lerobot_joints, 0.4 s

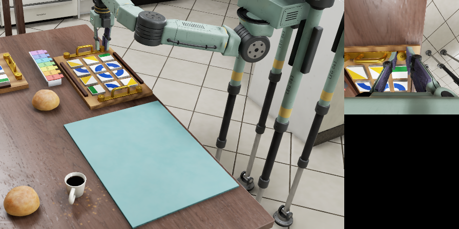R joints 18 98 92 82 82 89 -4, 534 -503 47, 0 0 -100, -100 9 0, 22. Torso joints 575. Base. Camera 1369 1023 986, -51 -63 -59, -82 57 11
{"j1.pos": 17.5, "j2.pos": 98.1, "j3.pos": 92.1, "j4.pos": 81.5, "j5.pos": 81.7, "j6.pos": 88.9, "j7.pos": -3.7, "grip.pos": 18, "t1.pos": 575.1, "forward.pos": 0.0, "left.pos": 0.0, "turn_left.pos": 0.0}

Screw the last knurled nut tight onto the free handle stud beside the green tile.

{"j1.pos": 17.8, "j2.pos": 96.8, "j3.pos": 90.6, "j4.pos": 81.3, "j5.pos": 83.3, "j6.pos": 90.5, "j7.pos": 48.9, "grip.pos": 15, "t1.pos": 575.2, "forward.pos": -0.1, "left.pos": 0.1, "turn_left.pos": 0.0}
